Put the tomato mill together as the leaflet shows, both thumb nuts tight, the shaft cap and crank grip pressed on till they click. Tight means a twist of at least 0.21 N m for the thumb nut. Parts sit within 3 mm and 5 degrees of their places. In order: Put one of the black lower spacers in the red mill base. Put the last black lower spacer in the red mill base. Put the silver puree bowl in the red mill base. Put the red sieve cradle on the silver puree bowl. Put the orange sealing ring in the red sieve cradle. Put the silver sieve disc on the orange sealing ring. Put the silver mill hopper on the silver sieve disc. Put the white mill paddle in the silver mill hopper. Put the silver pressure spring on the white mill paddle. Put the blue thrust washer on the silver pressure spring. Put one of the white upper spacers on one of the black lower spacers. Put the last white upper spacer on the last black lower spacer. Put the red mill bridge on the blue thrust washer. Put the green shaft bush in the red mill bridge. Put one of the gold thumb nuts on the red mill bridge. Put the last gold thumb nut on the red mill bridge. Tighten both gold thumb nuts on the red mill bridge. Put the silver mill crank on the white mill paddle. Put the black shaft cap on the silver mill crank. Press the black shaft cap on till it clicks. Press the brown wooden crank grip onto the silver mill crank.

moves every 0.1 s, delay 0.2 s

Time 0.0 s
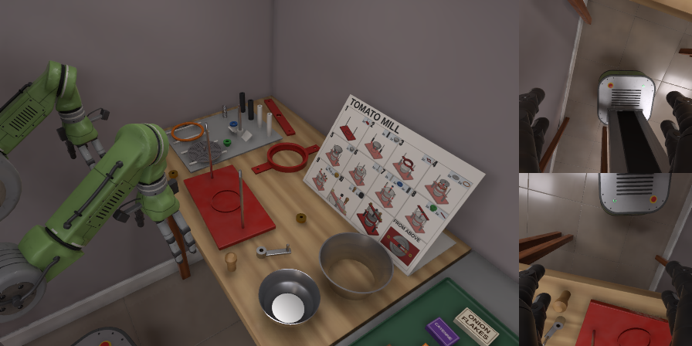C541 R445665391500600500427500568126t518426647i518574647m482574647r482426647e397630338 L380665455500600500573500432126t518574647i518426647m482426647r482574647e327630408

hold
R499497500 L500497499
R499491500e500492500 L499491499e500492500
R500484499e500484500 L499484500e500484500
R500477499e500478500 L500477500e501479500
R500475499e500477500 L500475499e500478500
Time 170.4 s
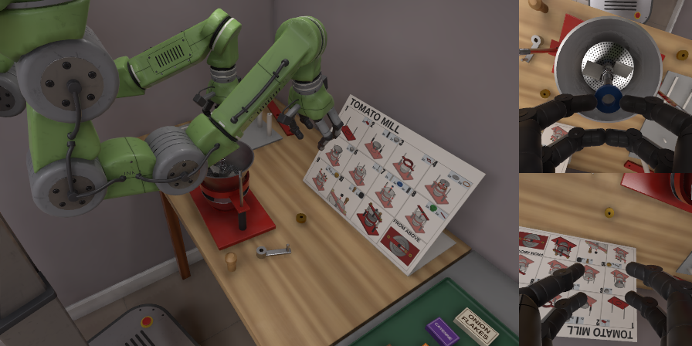C541 R530623430521595523427500569043t519471646i518530646m482530646r482470646e460604383 L478636452500600499427501568021t519521632i518484632m482494627r482506627e404595441

hold
L498500500
hold
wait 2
R498497500 L498498500
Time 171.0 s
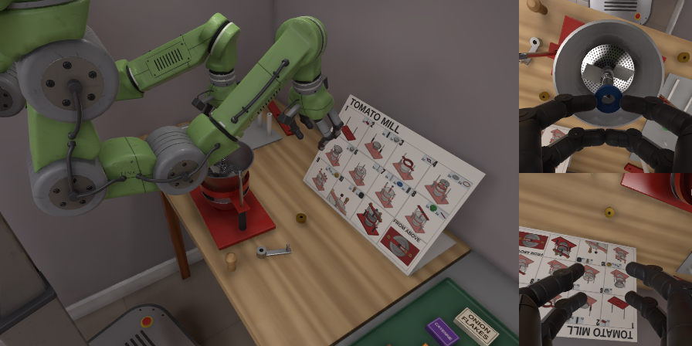C541 R530623431521595523427500569043t519471646i518530646m482530646r482470646e460604383 L477638451500600499427501568021t519521632i518484632m482494627r482506627e403597441

hold
L498500500
L499502500
L499503500
L498504500
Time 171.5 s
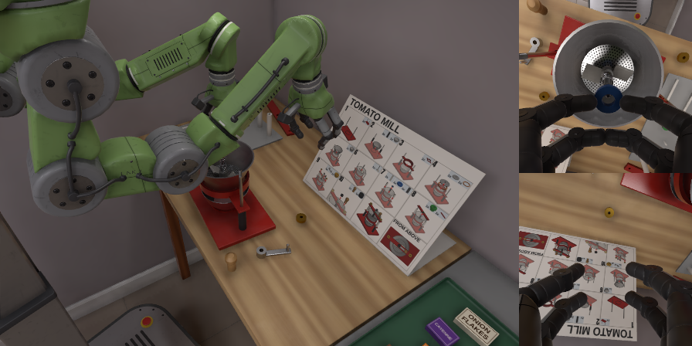C541 R530623431521595523427500569043t519471646i518530646m482530646r482470646e460604383 L477638451500600499427501568021t519521632i518484632m482494627r482506627e403597441

L498504500501500500500
L498504500
L499503500
L498504500
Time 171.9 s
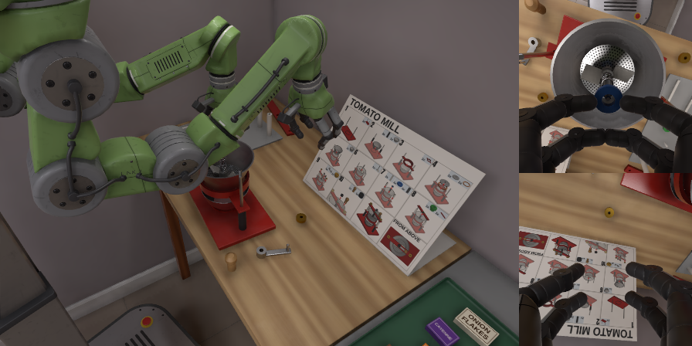C541 R530623431521595523427500569043t519471646i518530646m482530646r482470646e460604383 L477640451500600500427500568021t519521632i518484632m482494627r482506627e403598441

L498504500
L498504500
L499502500
hold
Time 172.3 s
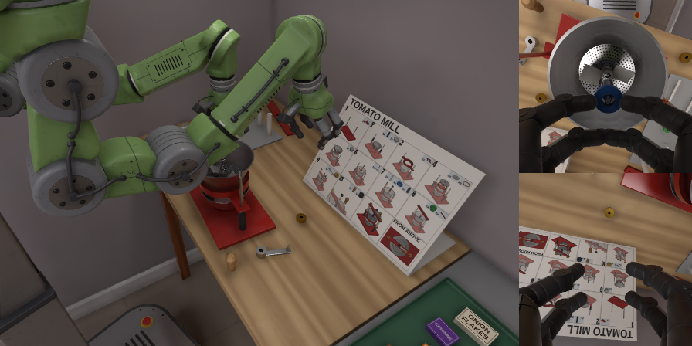C541 R530623431521595523427500569043t519471646i518530646m482530646r482470646e460604383 L477641451500600500427500568021t519521632i518484632m482494627r482506627e403599441

hold
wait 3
L498501499i500514492
hold
L498501500
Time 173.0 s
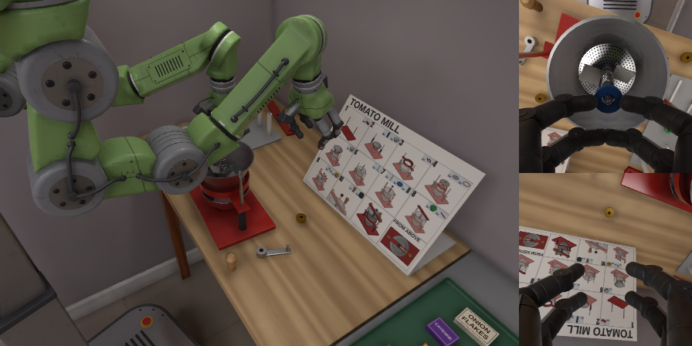C541 R530623431521595523427500569043t519471646i518530646m482530646r482470646e460604383 L477642451500600500427500568021t519521632i518484632m482494627r482506627e403599441

hold
hold
R499501500 L498513500
L498523500
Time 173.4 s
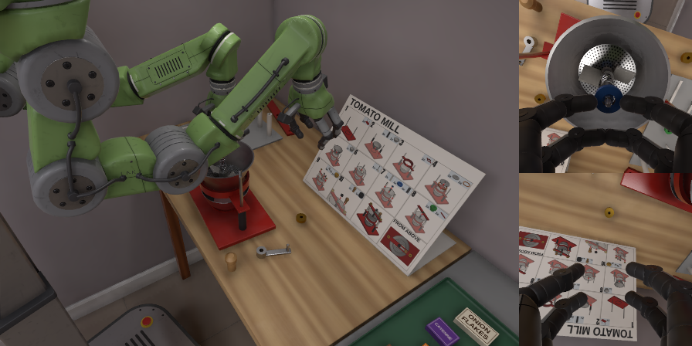C541 R530623431521595523427500569043t519471646i518530646m482530646r482470646e460604383 L477643451500600500427500568021t519521632i518484631m482494627r482506627e403600441

L498522500
R498499500 L499514500
L499509499
L498505500
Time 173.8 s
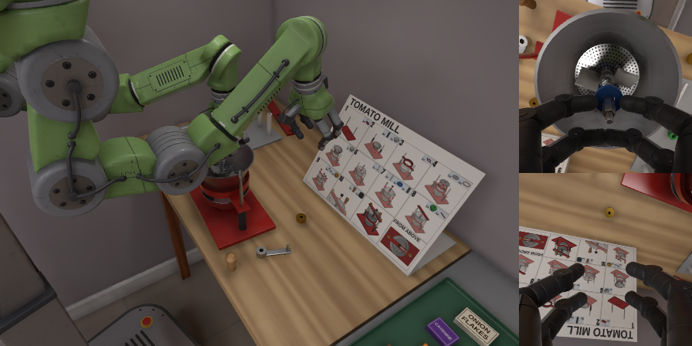C541 R531623431521595523427500569043t519471646i518530646m482530646r482470646e460604383 L477650451500600500427500568021t519521632i518484631m482494627r482506627e402604441

L498503500
hold
hold
hold
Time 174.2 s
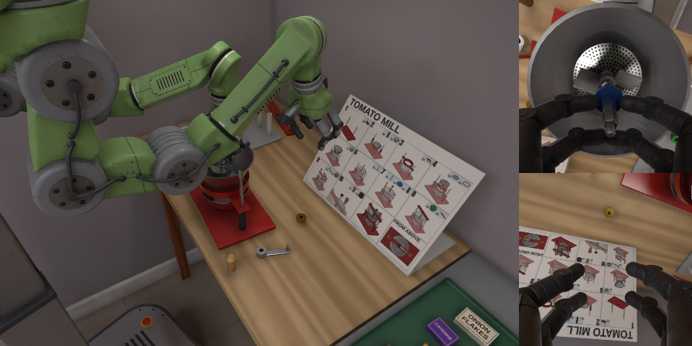C541 R530623431521595523427500569043t519471646i518530646m482530646r482470646e460604383 L477652451500600500427500568021t519521631i518484631m482494627r482506627e402606441

R499497500 L498499500
hold
hold
Lt500495498i500507496m500502499r500498499
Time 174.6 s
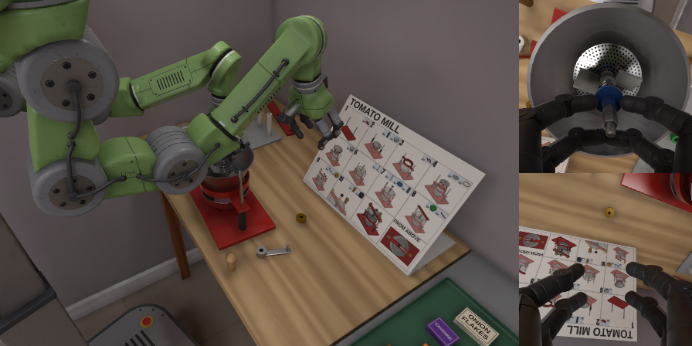C541 R530623431521595523427500569043t519471646i518530646m482530646r482470646e461604383 L477652451500600500427500568021t519521632i518484631m482494627r482506627e402606441

Lt500499500i500501500m500501500r500499500
Lt500501500i500499500m500499500r500501500
Lt500502500i500498500m500498500r500502500
Lt500503500i500497500m500498500r500502500
Lt500503500i500496500m500496500r500504500
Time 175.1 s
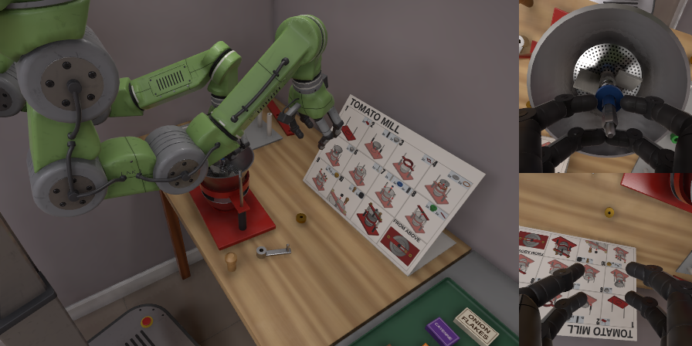C541 R530623430521595523427500569043t519471646i518530646m482530646r482470646e461604383 L477652451500600500427500568021t519522632i518484631m482493628r482507628e402606441

Lt500505499i500492500m500486502r500513502
Lt500509499i500488499m500481502r500519502
R498499500 Lt500505499i500491499m500484502r500516502
Lt500501500
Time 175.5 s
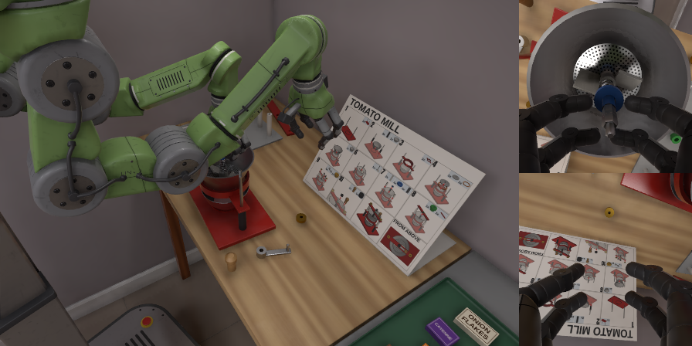C541 R530623431521595523427500569043t519471646i518530646m482530646r482470646e461604383 L477652451500600500427500568033t519527631i518478631m482484629r482515629e402606441

L499494500t500498500
L499482500r500502500
L498473500m500499500
L498472500
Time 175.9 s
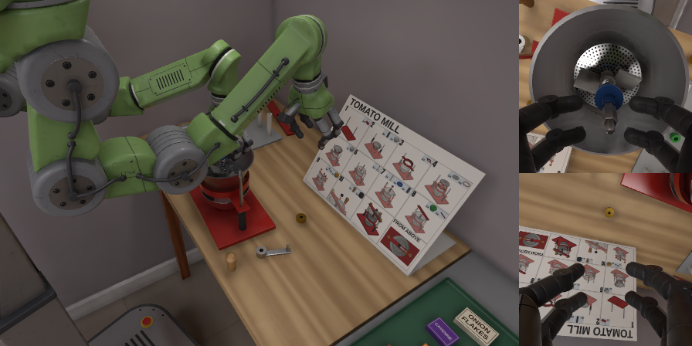C541 R530623431521595523427500569043t519471646i518530646m482530646r482470646e460604383 L477651451500600500427500568042t519529631i518471630m482472630r482528630e402605441

L498479500
L499489500
hold
hold
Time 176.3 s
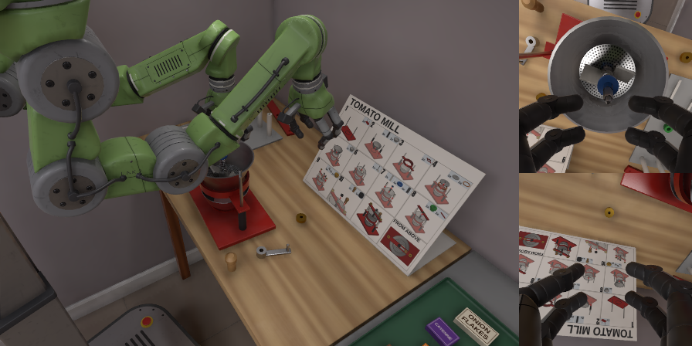C541 R530623431521595523427500569043t519471646i518530646m482530646r482470646e460604383 L477641451500600500427500568042t519529631i518471630m482471630r482529630e403600441

hold
Lt500501502i500499502m500498502r500502502
Lt500509509i500490509m500490509r500510509
Lt500521514i500474516m500474516r500526516
Lt500537513i500463513m500463513r500537513
